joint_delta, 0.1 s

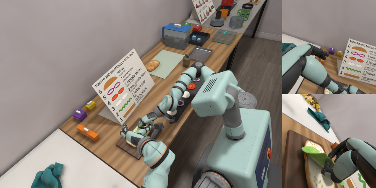R joints 112 51 -80 118 60 -52 76, 537 71 67, 21 27 -94, 57 75 34, 0, tips 15 33 90, 16 46 92, 5 37 57. L joints 26 101 50 137 115 -81 145, 449 208 309, 40 -77 -49, -87 -49 6, 81, tips 13 10 103, 18 -89 104, 3 -89 105. Torso joints 76. Base. Camera 149 509 887, 47 -55 -69, -81 -58 -9

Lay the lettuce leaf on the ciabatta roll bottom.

R501490507504490464542500t501503499i500497499m500500500 L500500500500500500500500
